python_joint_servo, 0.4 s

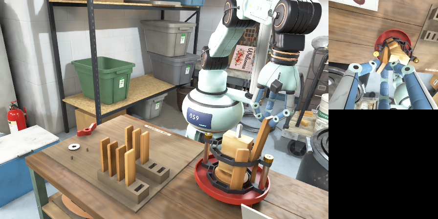R joints -40 46 47 -4 86 150, 496 405 288, -1 -4 -100, -34 -94 4, 7, tips 0 -16 147, 6 7 144, -6 7 145. Torso joints 320. Base. Camera 1121 528 549, -74 -54 -39, -60 80 4
arm.servo_j([-0.705, 0.794, 0.827, -0.070, 1.501, 2.625])
arm.gripper.move(0.007)
arm.move_thumb(0.000, -0.016, 0.147)
arm.move_index(0.006, 0.007, 0.144)
arm.move_middle(-0.006, 0.007, 0.145)
torso.move(0.320)
base.move(0.000, 0.000, 0.000)

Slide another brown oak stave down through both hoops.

arm.servo_j([-0.695, 0.757, 0.959, -0.070, 1.415, 2.631])
arm.gripper.move(0.000)
arm.move_thumb(0.000, 0.000, 0.139)
arm.move_index(-0.006, -0.004, 0.135)
arm.move_middle(0.008, -0.005, 0.134)
